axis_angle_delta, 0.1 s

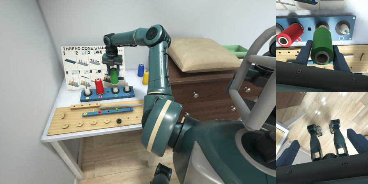R 352 -21 1063, 0 0 -100, 0 -100 0, 110. L 339 638 937, -1 0 -100, 42 -91 0, 45. Base. Camera -216 168 1417, 66 35 -66, 50 -87 4

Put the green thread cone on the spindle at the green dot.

right position: 0.0 0.0 0.0
left position: 0.0 0.0 -0.4; rotation: 0.25 -0.49 0.83 0.1; gripper: 3.7
base: 0.0 0.0 0.0
